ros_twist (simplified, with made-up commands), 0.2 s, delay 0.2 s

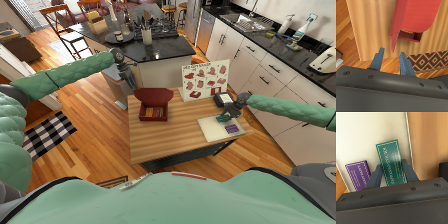R 588 -470 29, -6 25 -97, 98 20 -1, 48. L 782 227 217, -20 -23 -95, -98 7 19, 38. Base. Head -3 54. Camera 136 -6 777, 57 -3 -82, -5 -100 0

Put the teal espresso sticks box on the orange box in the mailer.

right_twist: {linear: {x: 0.027, y: 0.194, z: 0.139}, angular: {x: 0.00, y: 0.01, z: -0.38}}
right_gripper: {position: 0.038}
left_twist: {linear: {x: -0.002, y: 0.001, z: 0.002}, angular: {x: 0.00, y: 0.00, z: 0.00}}
left_gripper: {position: 0.038}
cmd_vel: {linear: {x: 0.000, y: 0.000}, angular: {z: 0.00}}
head: {pan: 0.00, tilt: 0.00}
